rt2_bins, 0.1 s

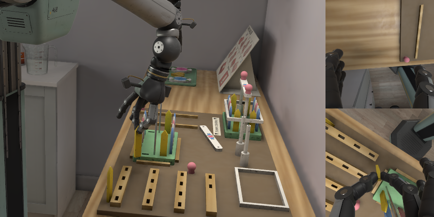R 474 -221 145, -25 -12 -96, -71 70 9, 0, tips 0 -12 144, 23 79 145, 0 7 146, -23 79 145. L 407 426 228, 0 0 -100, 0 -100 0, 126, tips 0 76 145, 23 -74 147, 0 -74 147, -23 -74 147. Base. Camera 817 -1439 631, -21 92 -32, 97 24 7

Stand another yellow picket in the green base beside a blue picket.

0 129 134 128 127 129 114 255 128 128 128 128 128 128 128 128 128 128 128 128 128 128 128 128 128 128 0 128 128 128 128 128 128 128 128 128 128 128 128 128 128 128
